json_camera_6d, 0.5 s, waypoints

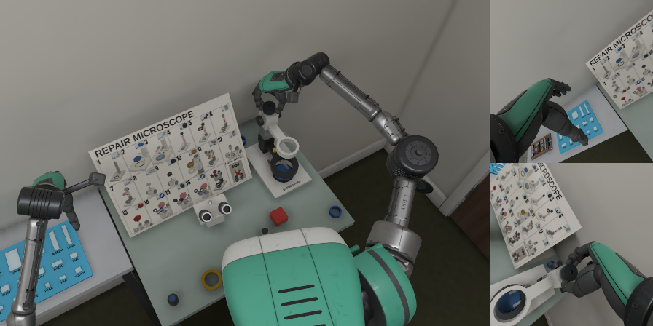R 72 -164 1289, -1 54 84, -91 -35 21, 34, tips 15 22 125, 25 69 126, 7 72 126, -10 40 66, -22 39 60. L -396 92 989, -2 54 84, 48 74 -47, 96, tips 15 12 123, 21 -106 124, 4 -106 125, -13 -107 122, -28 -104 102. Base. Camera 1229, 2 -54 -84
{"right": {"position": [0.072, -0.164, 1.289], "rotation": [-0.405, 0.764, -0.502, -0.914, -0.345, 0.211], "gripper": 0.034, "thumb": [0.015, 0.022, 0.125], "index": [0.025, 0.069, 0.126], "middle": [0.007, 0.072, 0.126], "ring": [-0.010, 0.040, 0.066], "little": [-0.022, 0.039, 0.060]}, "left": {"position": [-0.396, 0.092, 0.989], "rotation": [0.876, -0.398, 0.273, 0.482, 0.741, -0.467], "gripper": 0.096, "thumb": [0.015, 0.012, 0.123], "index": [0.021, -0.106, 0.124], "middle": [0.004, -0.106, 0.125], "ring": [-0.013, -0.107, 0.122], "little": [-0.028, -0.104, 0.102]}, "base": [0.000, 0.000, 0.000]}

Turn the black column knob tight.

{"right": {"position": [0.072, -0.164, 1.290], "rotation": [-0.990, 0.104, -0.092, -0.137, -0.832, 0.537], "gripper": 0.015, "thumb": [0.016, 0.038, 0.121], "index": [0.023, 0.062, 0.124], "middle": [0.006, 0.062, 0.123], "ring": [-0.010, 0.040, 0.061], "little": [-0.020, 0.039, 0.056]}, "left": {"position": [-0.396, 0.092, 0.989], "rotation": [0.876, -0.398, 0.274, 0.483, 0.741, -0.467], "gripper": 0.096, "thumb": [0.015, 0.012, 0.123], "index": [0.021, -0.106, 0.124], "middle": [0.004, -0.106, 0.125], "ring": [-0.013, -0.107, 0.122], "little": [-0.028, -0.104, 0.102]}, "base": [0.000, 0.000, -0.001]}
